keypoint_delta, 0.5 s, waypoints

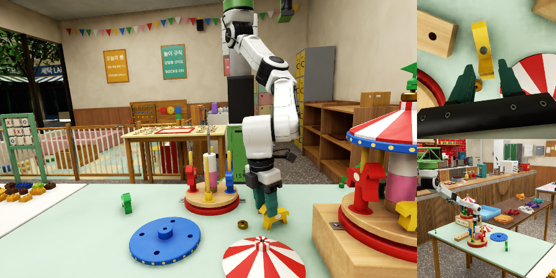R 145 319 572, 11 99 5, 41 0 -91, 40. Base. Camera 382, -1 20 98, 100 5 0

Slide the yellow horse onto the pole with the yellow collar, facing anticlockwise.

R500508500516501463484501536 B500500500
